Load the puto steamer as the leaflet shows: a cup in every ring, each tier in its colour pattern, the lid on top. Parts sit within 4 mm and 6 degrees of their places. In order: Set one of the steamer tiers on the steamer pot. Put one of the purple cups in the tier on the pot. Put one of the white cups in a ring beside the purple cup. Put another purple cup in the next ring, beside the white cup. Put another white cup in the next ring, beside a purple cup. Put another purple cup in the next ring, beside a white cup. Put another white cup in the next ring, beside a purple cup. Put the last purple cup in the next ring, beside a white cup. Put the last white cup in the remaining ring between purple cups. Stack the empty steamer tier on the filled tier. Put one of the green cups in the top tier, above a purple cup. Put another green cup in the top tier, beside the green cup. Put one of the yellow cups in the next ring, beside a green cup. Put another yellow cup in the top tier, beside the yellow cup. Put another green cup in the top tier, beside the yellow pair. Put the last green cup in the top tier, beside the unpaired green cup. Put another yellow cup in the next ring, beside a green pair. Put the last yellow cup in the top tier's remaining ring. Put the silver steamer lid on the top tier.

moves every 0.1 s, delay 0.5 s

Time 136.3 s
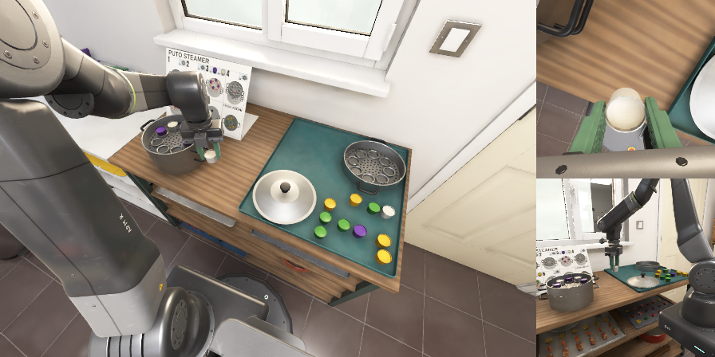C554 R451627368501600499600499509038e442513294

R454497525501494501500
R454498525501494501500
R454499525500495501500
R457503523500497500500
R462508520
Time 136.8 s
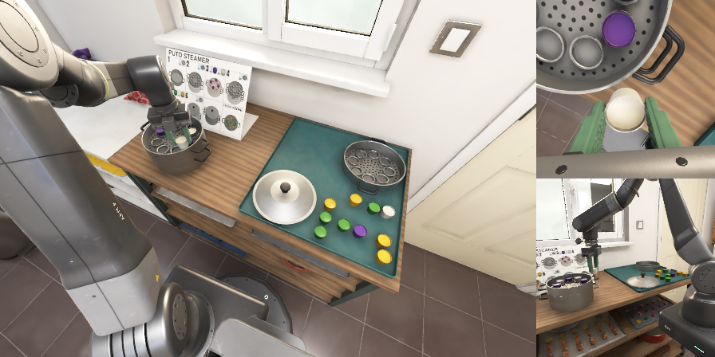C554 R425625383501600500598499522038e431519304

R474512513
R487514506
R495508501
R499501500
R501499499
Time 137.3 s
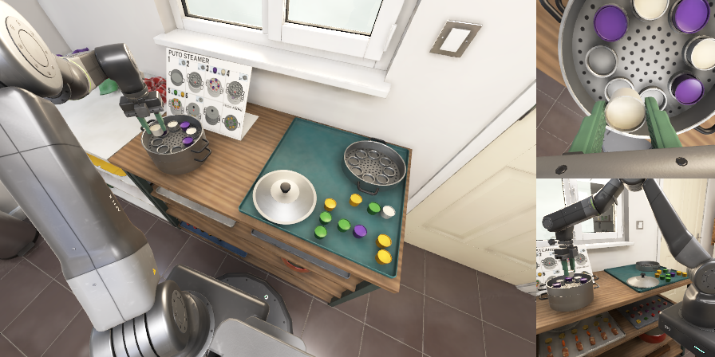C554 R400625397500600499595500531038e419528314

hold
hold
hold
R502499498
hold
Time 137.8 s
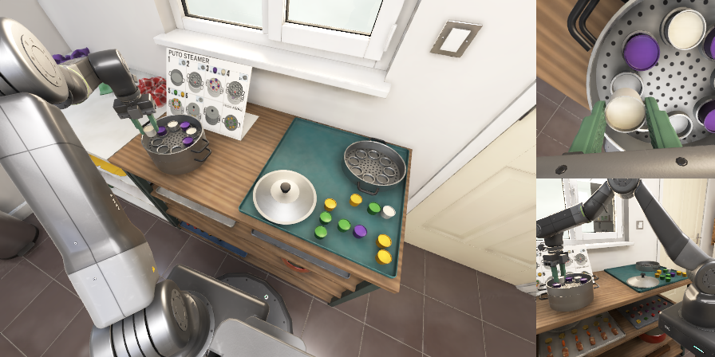C554 R392630401500600500595500531038e414534319

hold
hold
R501511499
R502524499
R501527499
R500521499
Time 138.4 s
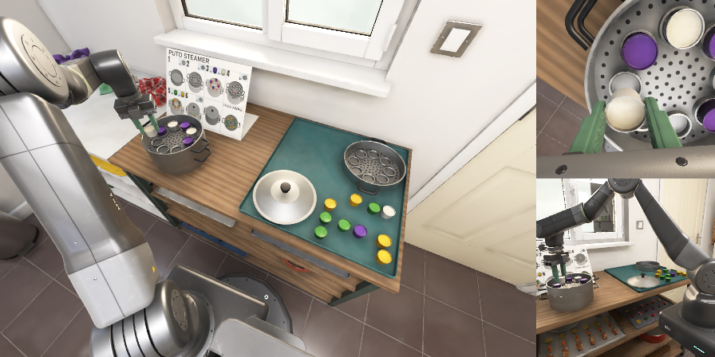C554 R392631401500600500595500531038e414534319

R501512499
R501505499501500500511
hold
hold
hold
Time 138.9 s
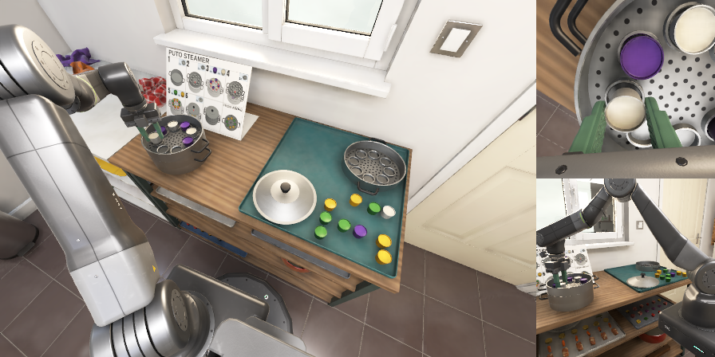C554 R393640401500600500595500531038e413536321

hold
hold
hold
hold
R501485499
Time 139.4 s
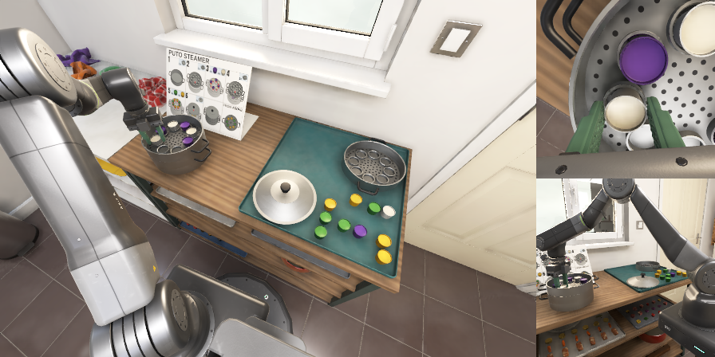C554 R393643401500600500595500531049e412538323

R502470498
R509458495
R517455491499499500505
R530462485
R541475480
R548490477500499500500
R550500476
